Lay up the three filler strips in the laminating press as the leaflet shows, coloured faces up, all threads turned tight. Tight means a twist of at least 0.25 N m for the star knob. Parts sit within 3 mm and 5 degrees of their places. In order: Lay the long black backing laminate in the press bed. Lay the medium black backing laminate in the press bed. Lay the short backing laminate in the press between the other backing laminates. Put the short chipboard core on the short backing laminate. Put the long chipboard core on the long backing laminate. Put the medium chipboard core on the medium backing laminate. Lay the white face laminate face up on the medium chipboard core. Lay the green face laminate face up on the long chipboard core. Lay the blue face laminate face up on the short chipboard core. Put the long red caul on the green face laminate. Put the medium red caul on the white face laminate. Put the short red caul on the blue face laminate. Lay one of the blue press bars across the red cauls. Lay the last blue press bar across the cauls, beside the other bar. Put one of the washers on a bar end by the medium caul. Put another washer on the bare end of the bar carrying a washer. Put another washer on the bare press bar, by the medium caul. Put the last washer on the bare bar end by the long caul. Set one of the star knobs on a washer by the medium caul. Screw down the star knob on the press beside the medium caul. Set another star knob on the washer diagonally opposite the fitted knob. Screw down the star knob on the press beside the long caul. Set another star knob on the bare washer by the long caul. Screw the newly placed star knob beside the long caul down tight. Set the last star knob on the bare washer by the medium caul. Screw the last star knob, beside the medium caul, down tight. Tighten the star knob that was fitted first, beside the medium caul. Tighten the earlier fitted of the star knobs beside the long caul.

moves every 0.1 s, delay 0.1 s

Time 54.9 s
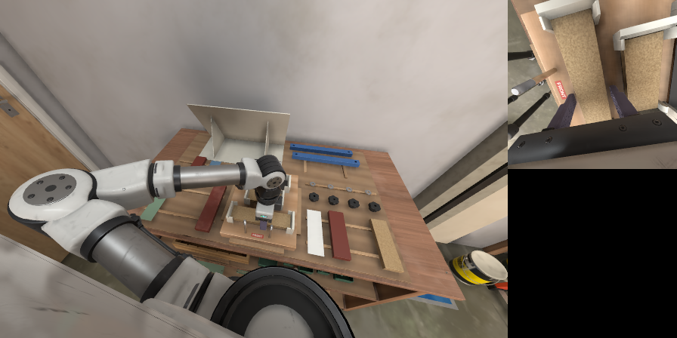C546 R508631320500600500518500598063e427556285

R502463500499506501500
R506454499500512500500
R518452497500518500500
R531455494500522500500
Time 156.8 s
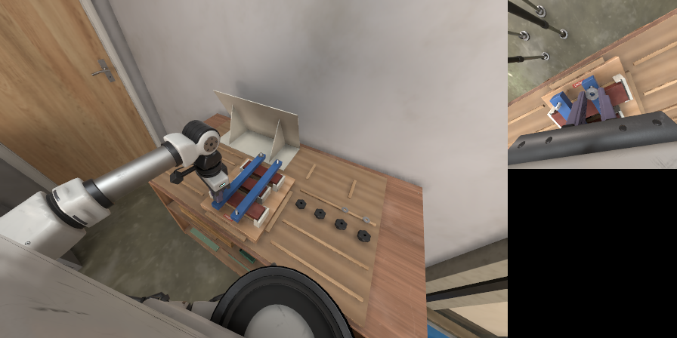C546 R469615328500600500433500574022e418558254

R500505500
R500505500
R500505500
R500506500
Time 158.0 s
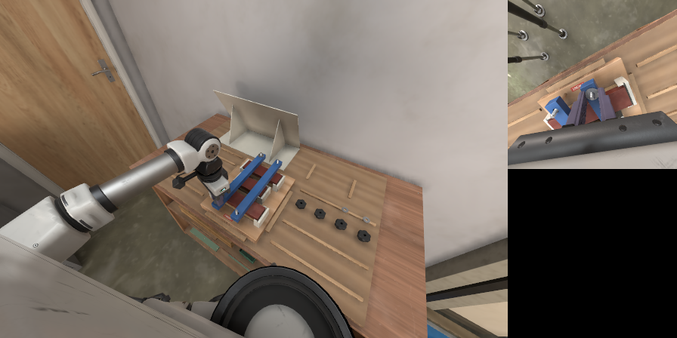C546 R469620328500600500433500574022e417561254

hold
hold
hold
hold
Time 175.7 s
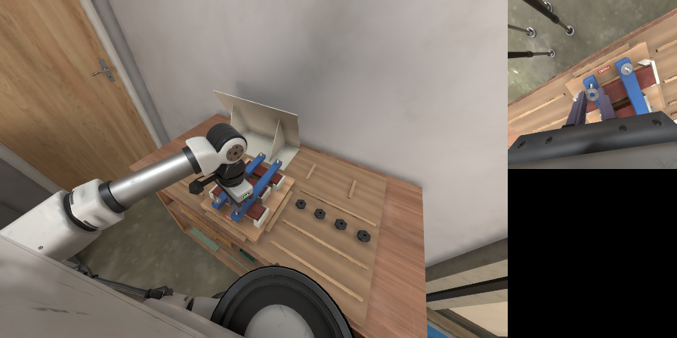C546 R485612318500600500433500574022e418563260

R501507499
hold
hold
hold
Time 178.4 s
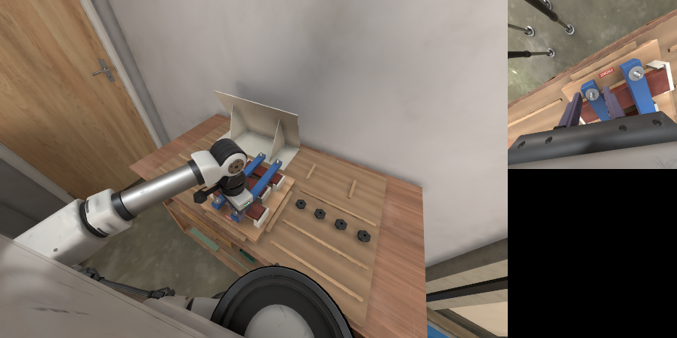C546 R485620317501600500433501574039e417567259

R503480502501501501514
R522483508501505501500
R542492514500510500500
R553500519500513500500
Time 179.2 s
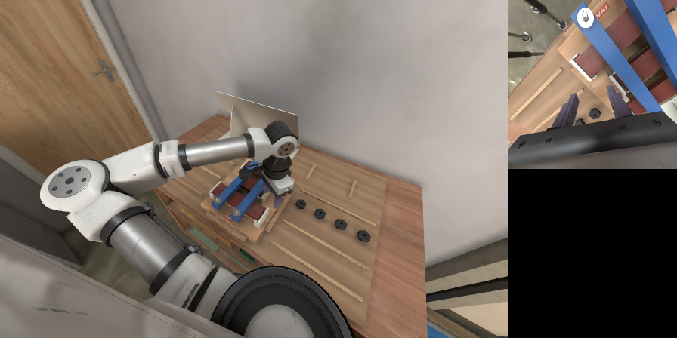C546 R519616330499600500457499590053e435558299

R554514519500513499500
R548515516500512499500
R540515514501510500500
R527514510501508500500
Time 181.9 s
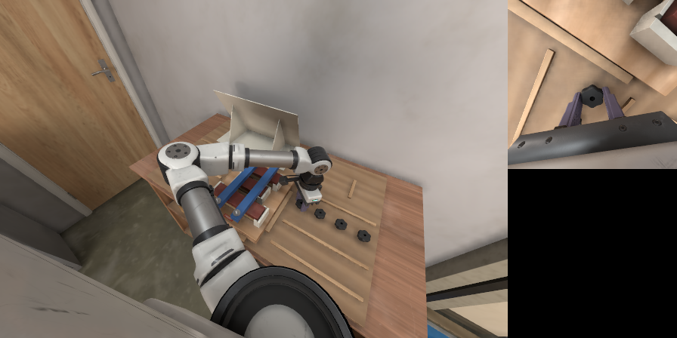C546 R544641339500600500479500598037e456571322

hold
R499490500
R499478501499501500500
R497467505499507500500
R493459513500515500500
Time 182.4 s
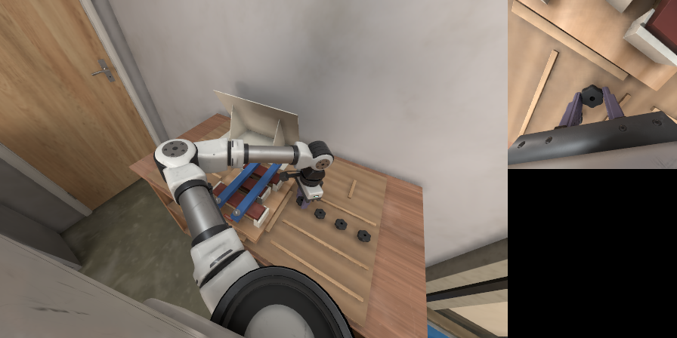C546 R543633340500600500483500599037e455567321

R485457527500525500500
R478459540500534500500
R473462547500538500500
R472465548500538500500
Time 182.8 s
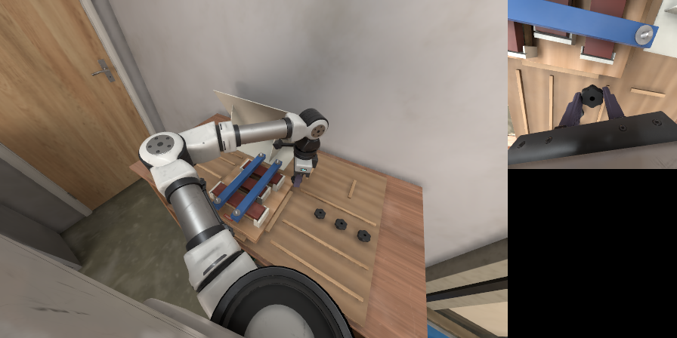C546 R534615355501600500529500596037e452561318

R474469546500535500500
R477475542501531501500
R483484532501524501500
R489491521501516500500
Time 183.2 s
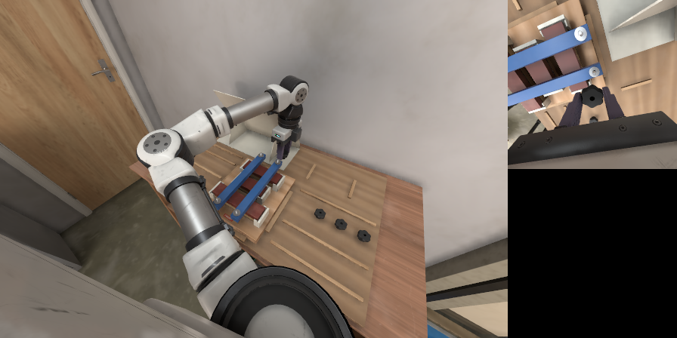C546 R523604372500600499569500573037e454560318

R495497510501508500500
R498500503
hold
hold
R501507499
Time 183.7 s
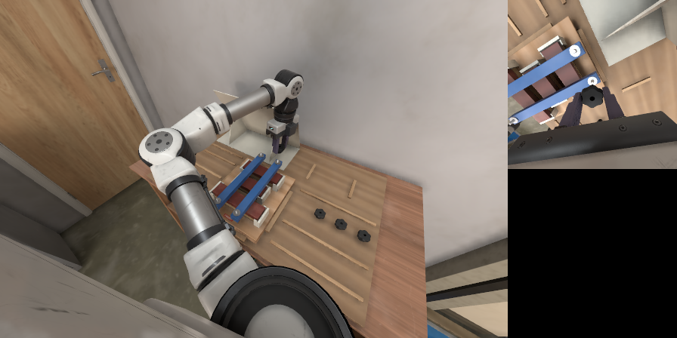C546 R522603375500600500574500568037e454560319

R501514499
R500517500500500501500
R500517500
R501514500
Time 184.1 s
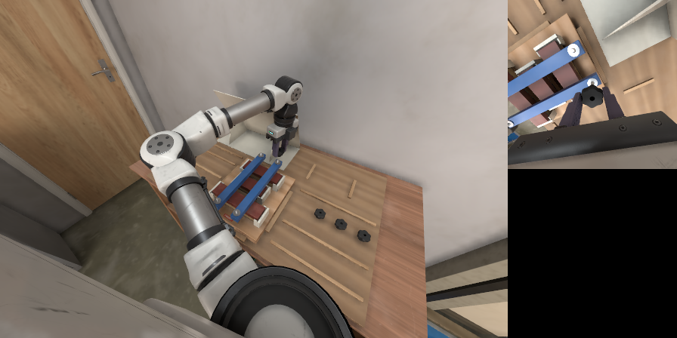C546 R522608375499600500573501568037e454563319

R500509500
R500504500
hold
R500500500
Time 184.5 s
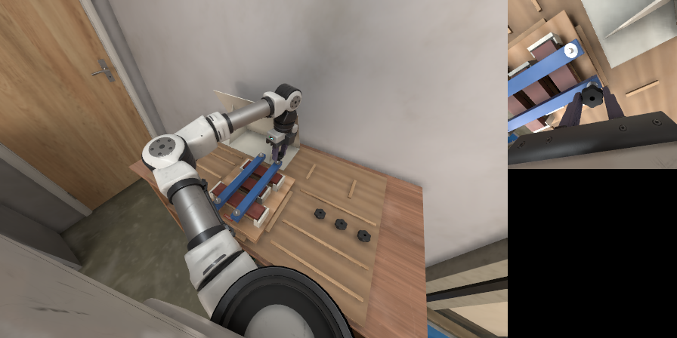C546 R522612375499600500574500568037e453564319

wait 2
R499500500
R499501500
R500503500
R500505500
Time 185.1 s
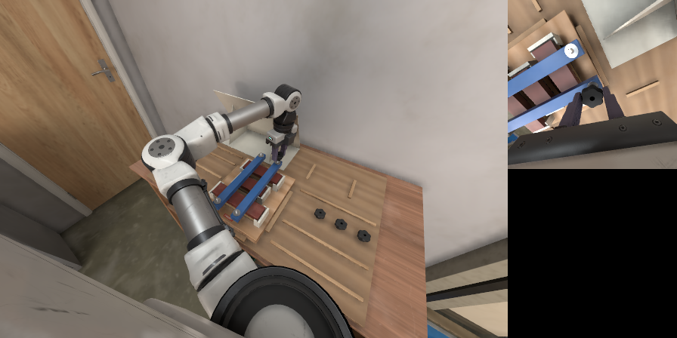C546 R522613375499600500574500568037e453564319

R500506500
R500506500
R500505500
R500504500
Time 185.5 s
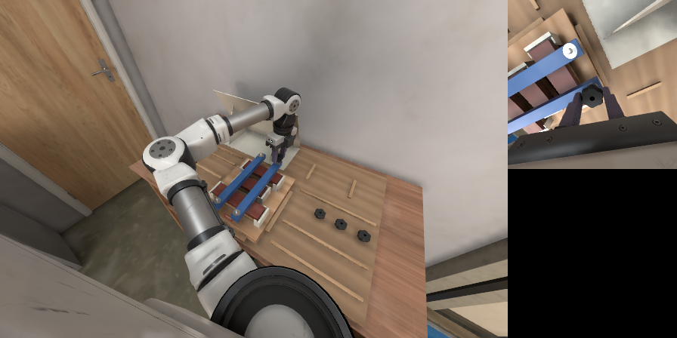C546 R522615375500600500574500568037e453566319

hold
hold
R500500500500520500500
R500500500500541500500
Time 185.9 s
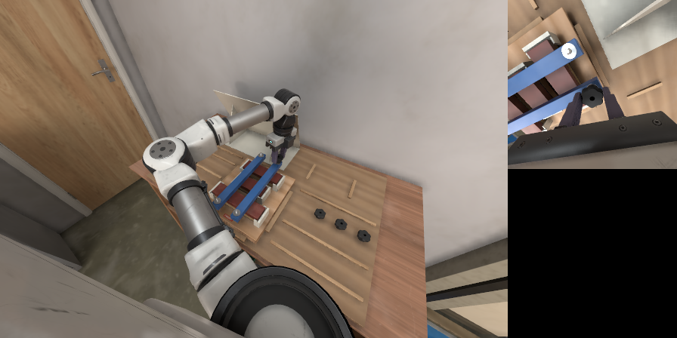C546 R522615375500600500581500559037e453566319

R500500500500548500500
R500500500500548500500
R500500500500548500500
R500500500500549500500
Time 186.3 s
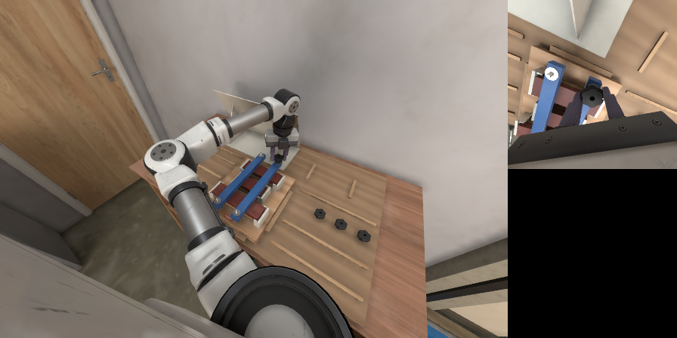C546 R522616375500600500599500490037e453568319

R500500500500549500500
R500501500500545500511
R500501500500528500500
R500500500500510500500
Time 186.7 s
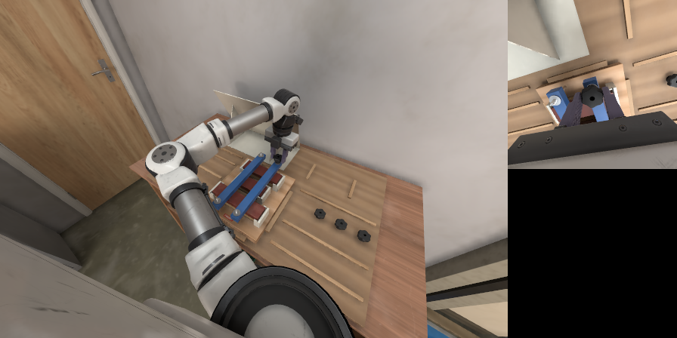C546 R522616375500600500576500435046e453569319

R500500500
R500500500500496500500
R500500500500478500500e501502501
R500500500500459500500
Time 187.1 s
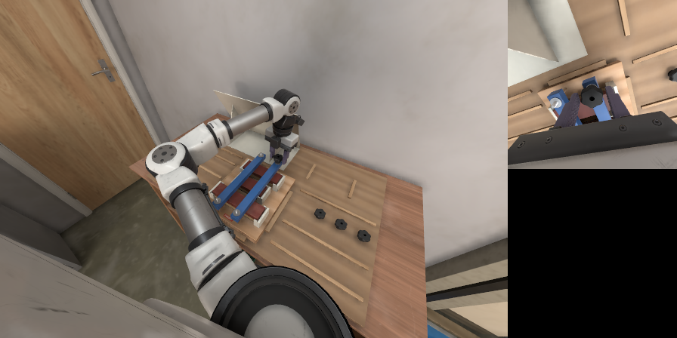C546 R522616375500600500583500445048e453570319

R500500500500450500500
R500500500500448500500
R500500500500448500500
R500500500500448500500
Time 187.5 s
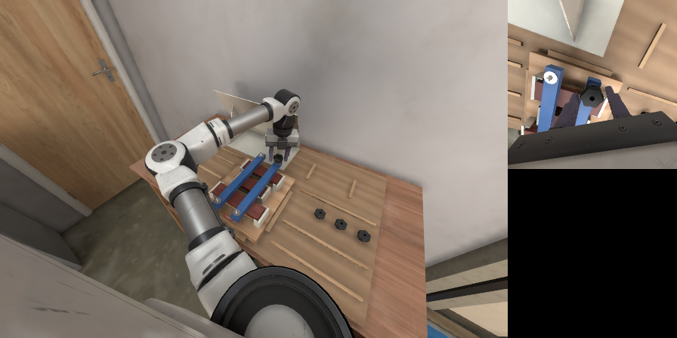C546 R522616375500600500598500518048e453568319

R500500500500448500500
R500500500500448500500
R500500500500448500500
R500500500500448500500
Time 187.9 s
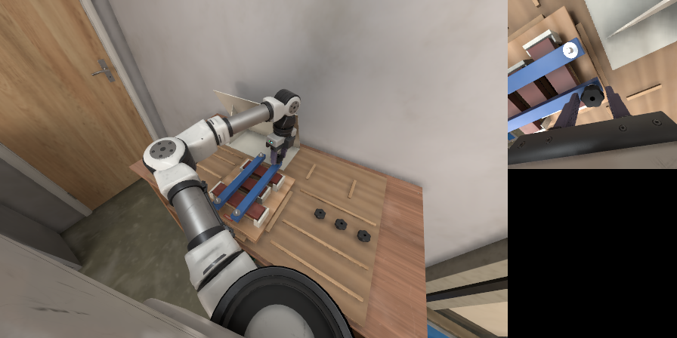C546 R522616375499600500556500583048e453565319

R500500500500448500500e499498499
R500500500500449500500
R500500500500449500500
R500500500501448500500
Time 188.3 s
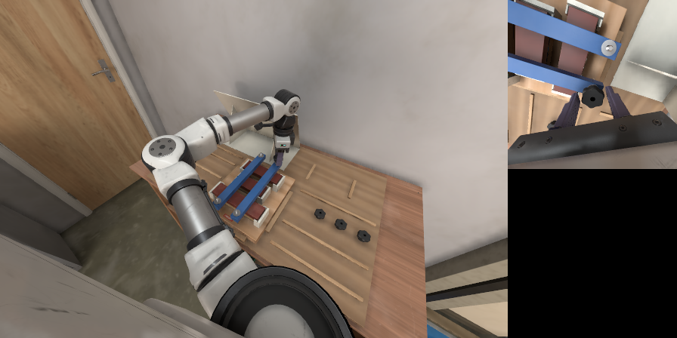C546 R522616375500600499482501598048e453564319

R500500500501448500500
R500500500500452500500
R500500500500470500500
R500500500500489500500
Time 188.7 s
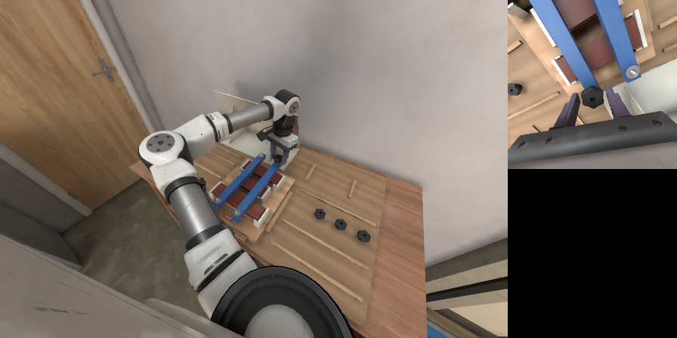C546 R522616375500600500426500567048e453561318

hold
R500500500500500500480
hold
hold
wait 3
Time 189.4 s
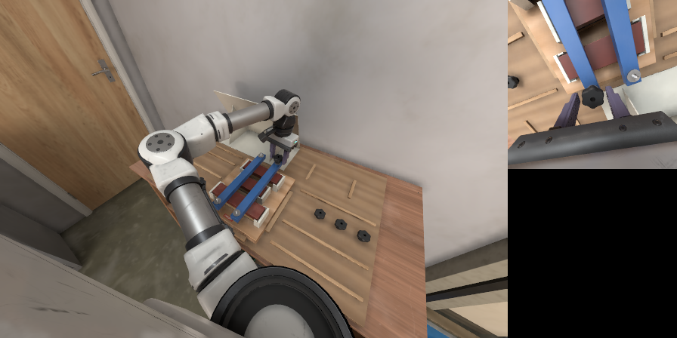C546 R522616375500600500425500566041e453561318

hold
hold
R500500500500504500500
R500500500500522500500
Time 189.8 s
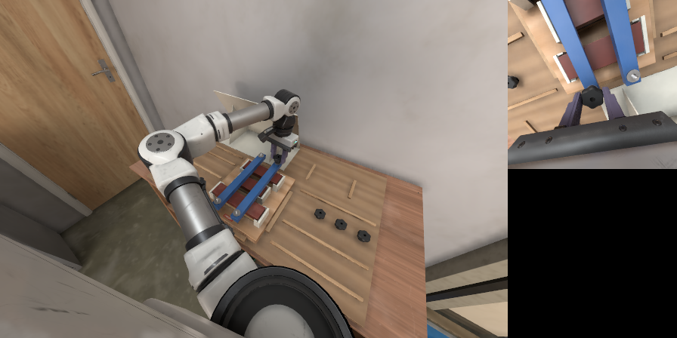C546 R522616375499600500426500568037e453561318

R500500500500541500500
R500500499500550500500
R500500499500552500500
R500500499499552500500
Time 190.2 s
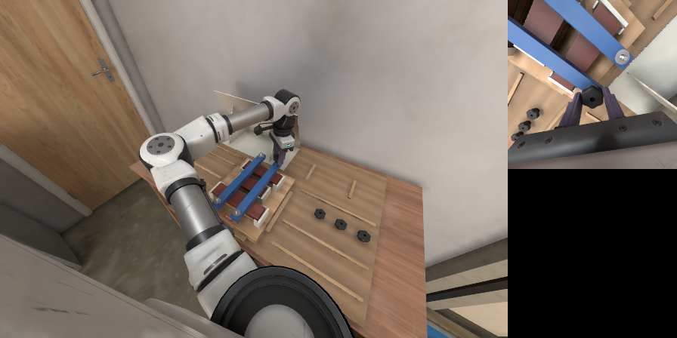C546 R522616375499600500486500599037e453563318

R500500499499552500500
R500500499500552500500
R500500499499552500500
R500500499499552500500
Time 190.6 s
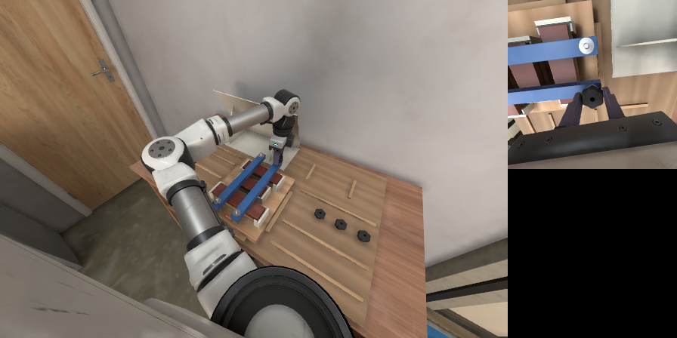C546 R522616375500600500560500580037e453566319

R500500499499552500500
R500500499499552500500
R500500499499552500500
R500500499499552500500
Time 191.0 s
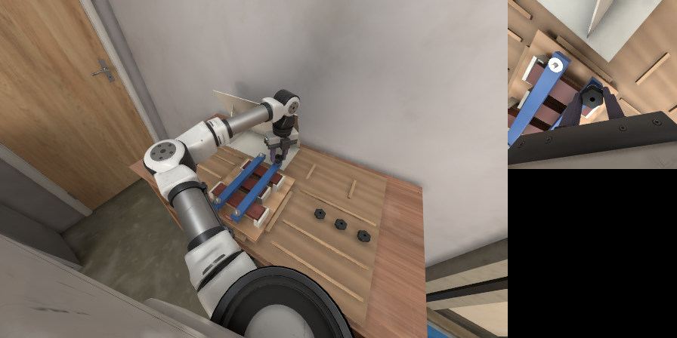C546 R522616375500600500599500514037e453568319

R500500499500552500500
R500500499500552501500e502507502
R500500499499549501500
R500500499500530500500
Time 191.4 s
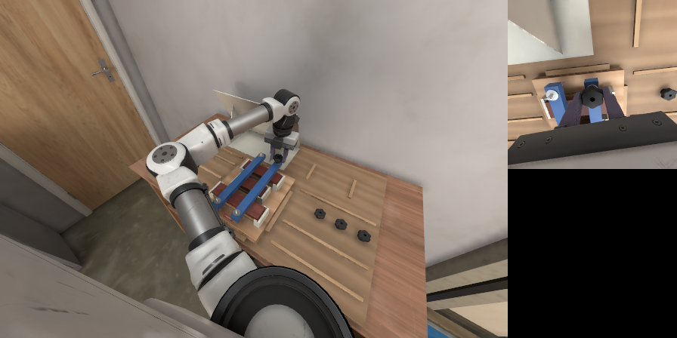C546 R522615375500600500581500441037e453570319

R500500499500511500500
hold
hold
R500500499500499500510
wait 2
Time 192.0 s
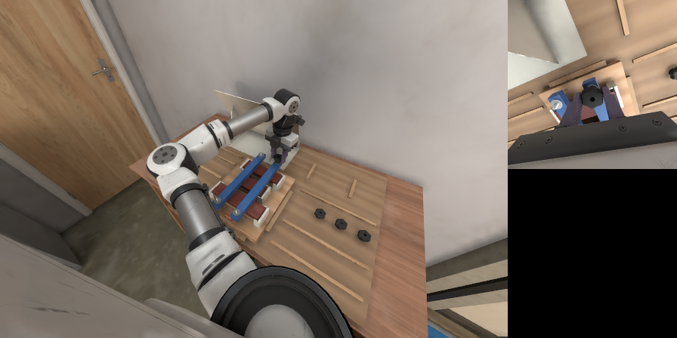C546 R522616375500600500575500433037e453570319

hold
hold
hold
R500500500500496500500
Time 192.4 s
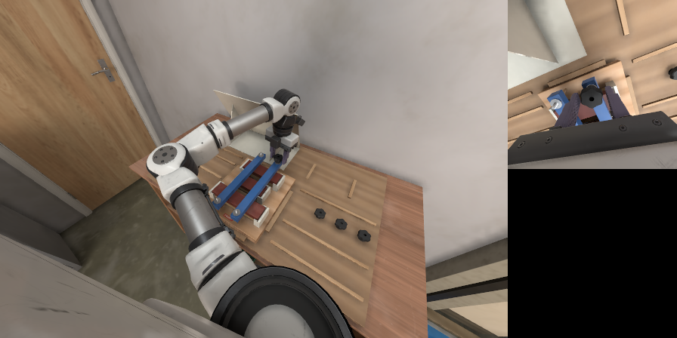C546 R522616375500600500575500434047e453570319

R500500500500478500500
R500500500500459500500
R499500500500450500500
R499500500500448500500
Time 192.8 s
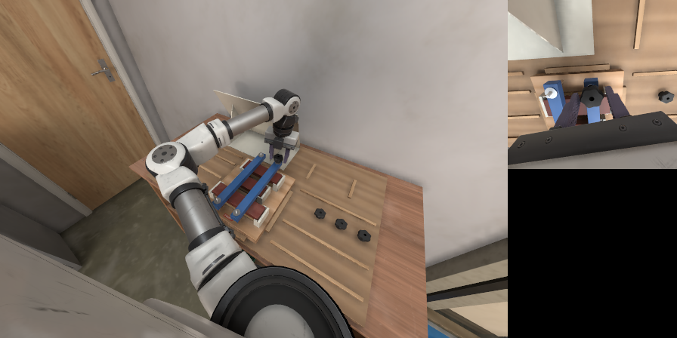C546 R522616375500600500598500479047e453569319

R500500500500448500500
R501500500500448500500
R501500500500448500500
R500500500500448500500
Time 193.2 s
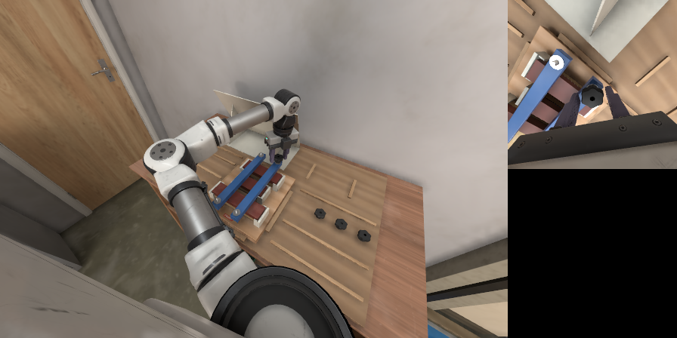C546 R522616375499600500584500555047e453566319

R499500500500448500500e500498500
R499500500500448500500
R500500500500448499500
R500500500500449500500
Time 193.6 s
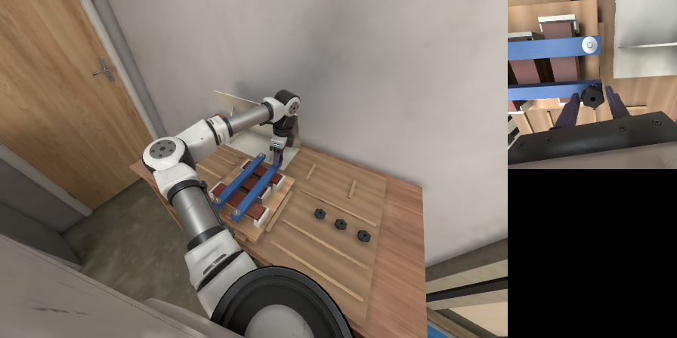C546 R522616375500600500520500598047e453565319

R500500500500449500500
R501500500500448500500
R500500500500448500500
R500499500500452500500
